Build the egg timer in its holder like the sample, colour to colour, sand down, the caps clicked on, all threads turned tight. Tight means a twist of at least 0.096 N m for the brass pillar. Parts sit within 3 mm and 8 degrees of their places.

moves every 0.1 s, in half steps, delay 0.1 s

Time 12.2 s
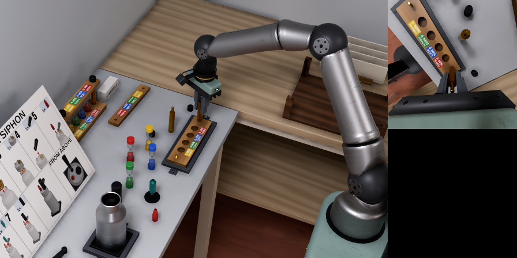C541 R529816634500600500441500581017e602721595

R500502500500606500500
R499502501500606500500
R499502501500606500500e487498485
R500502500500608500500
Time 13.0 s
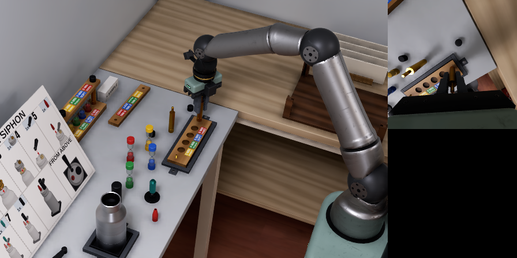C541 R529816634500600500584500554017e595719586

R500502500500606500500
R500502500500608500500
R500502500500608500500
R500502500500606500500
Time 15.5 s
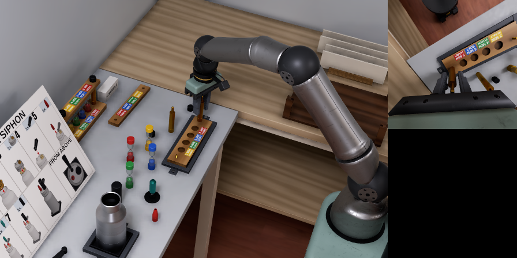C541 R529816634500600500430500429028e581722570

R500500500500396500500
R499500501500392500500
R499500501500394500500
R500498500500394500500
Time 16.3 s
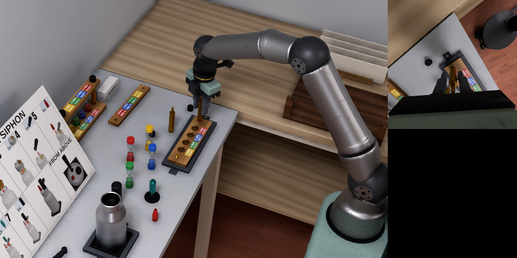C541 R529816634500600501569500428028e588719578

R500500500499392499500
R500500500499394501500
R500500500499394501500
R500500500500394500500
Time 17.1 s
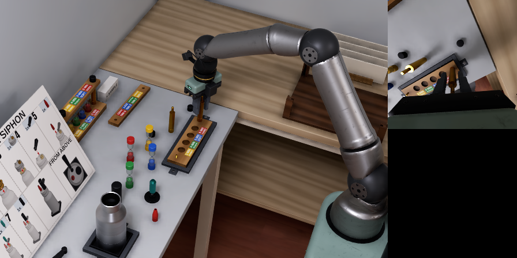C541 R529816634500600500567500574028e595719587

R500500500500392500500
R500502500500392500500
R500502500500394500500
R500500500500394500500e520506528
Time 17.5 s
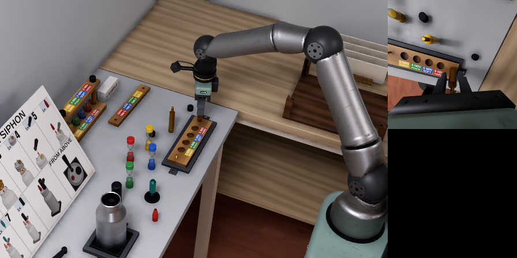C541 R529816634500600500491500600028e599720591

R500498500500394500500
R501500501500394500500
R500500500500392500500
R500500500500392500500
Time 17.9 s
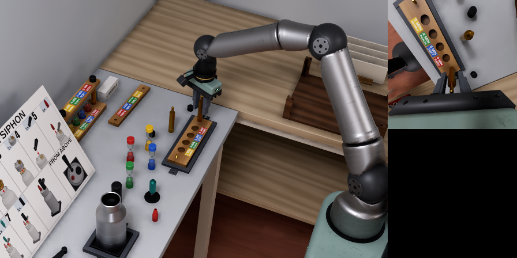C541 R529816634500600500421500562028e603721597

R500500500500394500500
R500502500500394500500
R500500500500394500500
R500500500500394500500
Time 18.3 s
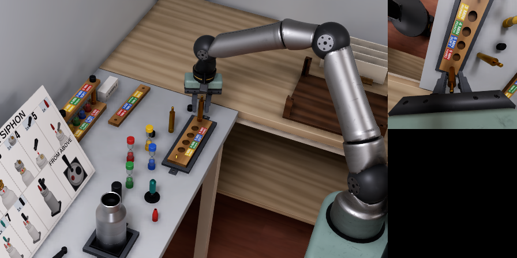C541 R529816634500600500401500485028e606724602

R500500500500392500500
R500500500500400500500e519520531
R500500500500438500500
hold
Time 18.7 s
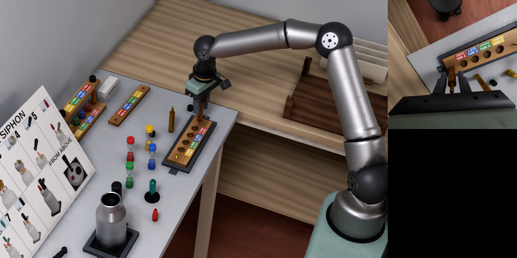C541 R529816634500600500442501419028e610727608

hold
hold
R500500500500500500473
hold
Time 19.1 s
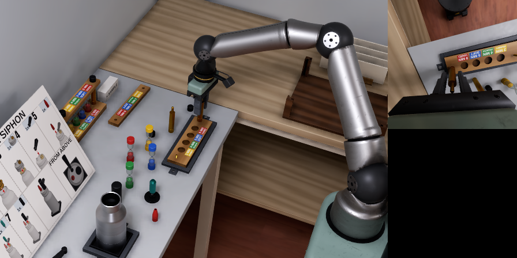C541 R529816634500600500449500414028e610728609

hold
hold
R500500500500508500500
R500500500500546500500
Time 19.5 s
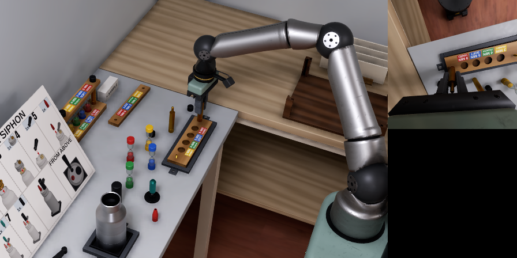C541 R529816634500600500450500414017e610728609

R500500500500586500500
R500500500500604500500
R500502500500606500500
R500502500500606500500
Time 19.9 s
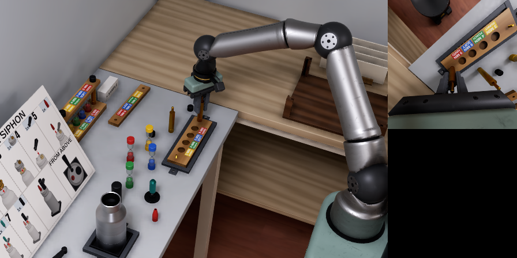C541 R529816634500600500412500453017e608725605

R499502499500608500500
R499502499500606500500
R500502500500606500500
R500502500500606500500
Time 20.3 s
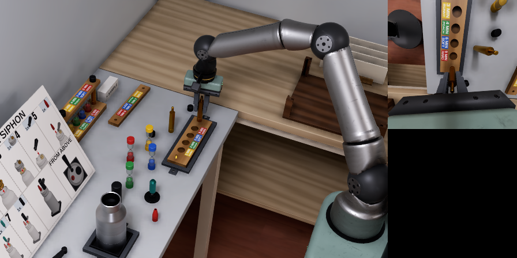C541 R529816634500600500405500532017e604722599

R500502500500606500500
R499502501500608500500
R499502501500608500500
R499502501500608500500
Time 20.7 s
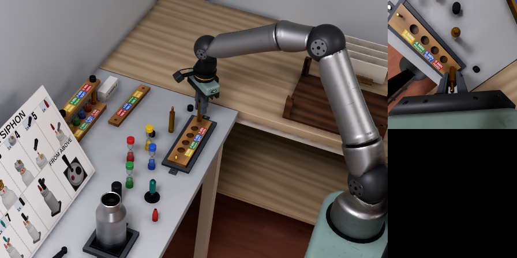C541 R529816634500600500458500591017e600720593

R500502500500606500500e488498484
R500502500500606500500
R500502500500608500500
R500502500500608500500
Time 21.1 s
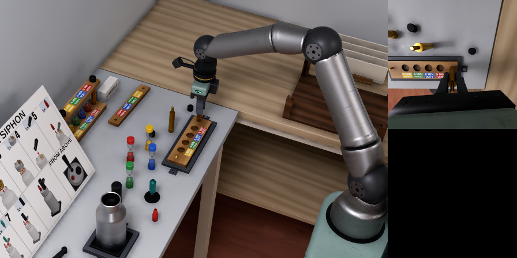C541 R529816634500600500538500593016e597719589

R501502501500606500500
R501502501500606500500
R501502501500608500500
R500502500500608500500
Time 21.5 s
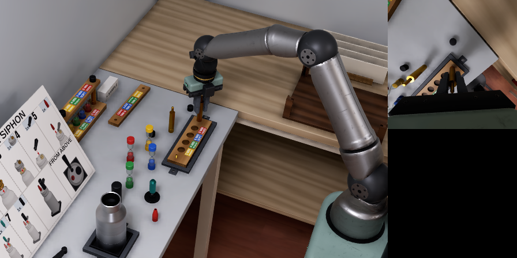C541 R529816634500600500593500536016e593719584

R500502500500606500500
R500502500500606500500
R501502501500606500500
R501502501500606500500
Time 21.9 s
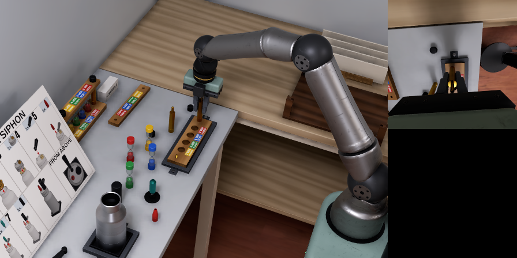C541 R529816634500600500590500456016e589719579

R501502501500608500500
R500502500500608500500e484504485
R501502499499606499500
R501502499500606500500
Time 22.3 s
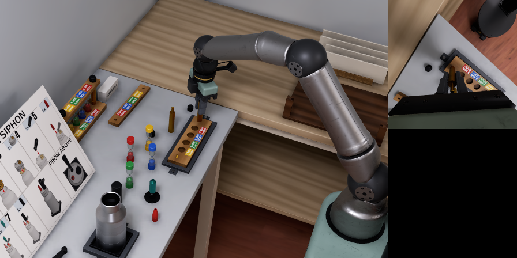C541 R529816634500600500529500404016e585720575

R500502500500606500500
R500502500500606500500
R500504500500600500500
R500502500500562500500
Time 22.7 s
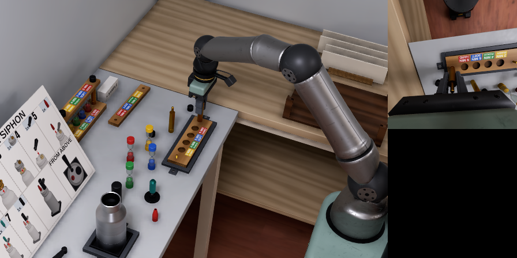C541 R529816634500600500450500413017e581721570

R499502499500522500500
hold
hold
R499502499500498500511
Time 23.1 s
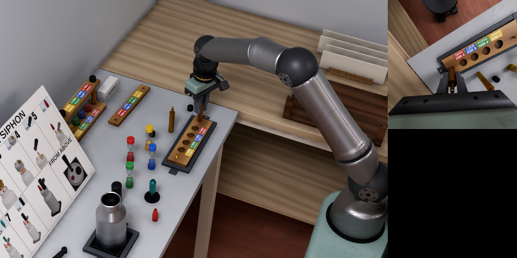C541 R529816634500600500428500431016e580722568

hold
R500502500500492500500
R501500501500454500500
R500500500500414500500
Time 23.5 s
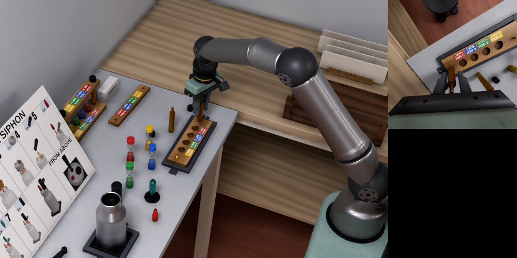C541 R529817634500600500430500429027e580722569

R500498500500396500500
R500498500500394500500
R500500500500392500500
R500500500500392500500
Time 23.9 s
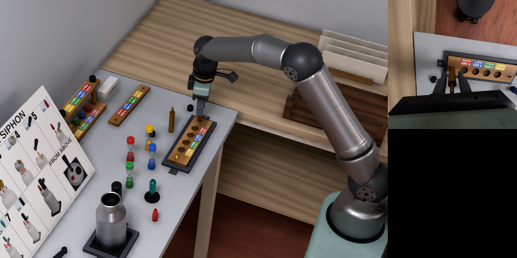C541 R529817634500600500495500400028e584721573

R500500500500394500500
R500500500500394500500
R500500500499392499500
R500500500499392499500
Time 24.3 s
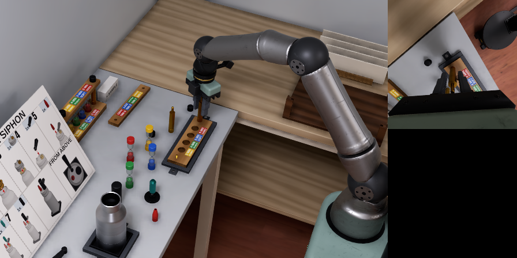C541 R529817634500600501569500428028e587719577

R500500500499394501500
R500500500499394501500
R500500500500394500500
R500500500500394500500
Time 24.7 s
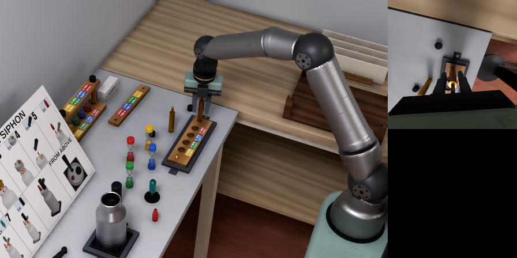C541 R529817634500600500600500502028e591719582

R501500501500392500500
R501500501500392500500
R500500500500394500500
R500500500500394500500
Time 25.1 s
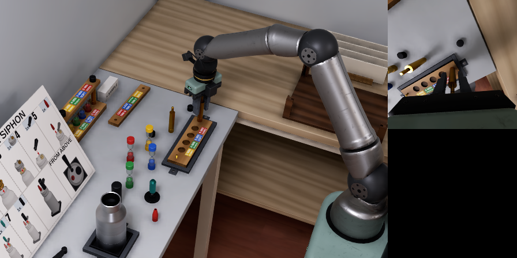C541 R529817634500600500567500574028e595719586

R500502500500392500500
R500502500500392500500
R500500500500394500500
R500498500500394500500
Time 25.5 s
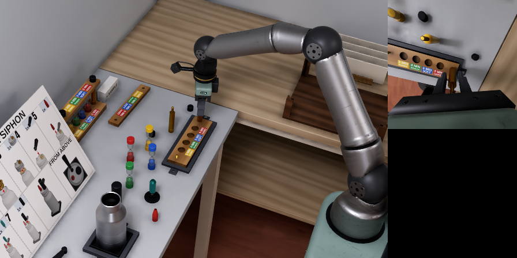C541 R529817634500600500491500600028e598720590

R500500500500394500500
R500500500500394500500e518510529
R500500500500392500500
R500500500500394500500
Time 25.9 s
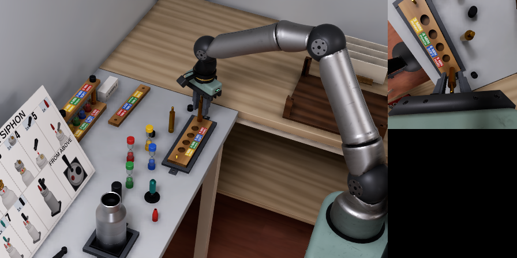C541 R529817634500600500421500562028e602721596

R500500500500394500500
R500500500500394500500
R500500500500394500500
R500500500500394500500
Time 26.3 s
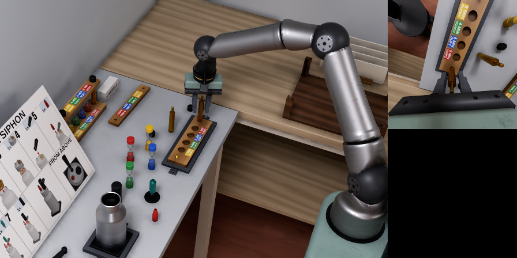C541 R529817634500600500401500485028e606723601

R500502500500392500500
R500500500500400500500
R500500500500438500500
hold
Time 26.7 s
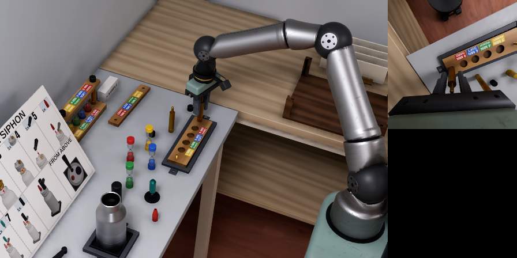C541 R529817634500600501442501419028e609726607

hold
hold
R500500500500500500473
hold
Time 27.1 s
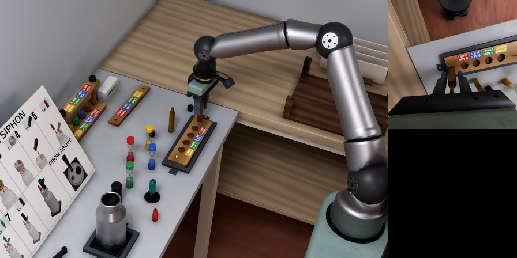C541 R529817634500600500449500414027e609727607

hold
hold
R500500500500524500500
R500500500500568500500
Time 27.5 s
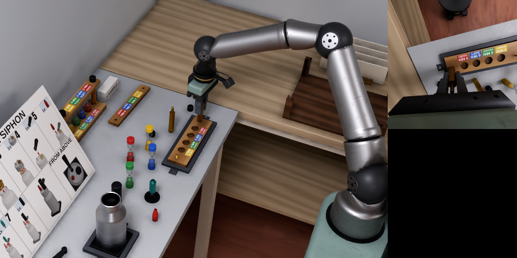C541 R529817634500600500448500415017e609727607

R500500500500598500500
R500500500500606500500e487488479
R499500499500606500500
R499500499500606500500
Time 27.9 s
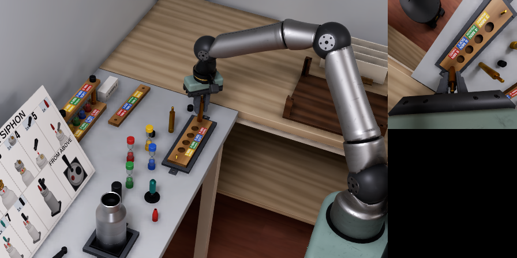C541 R529817634500600500404500471017e607724603

R499500499500608500500
R500500500500608500500
R500500500500606500500
R500500500500606500500
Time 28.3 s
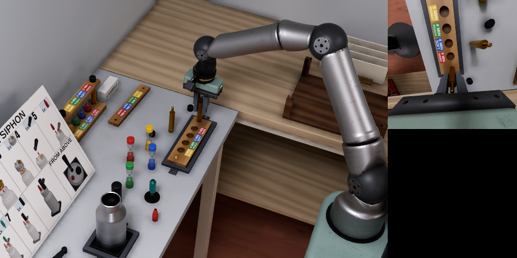C541 R529817634500600500414500550017e603722597

R499500501500608500500
R499500501500608500500
R500500500500606500500
R500500500500606500500
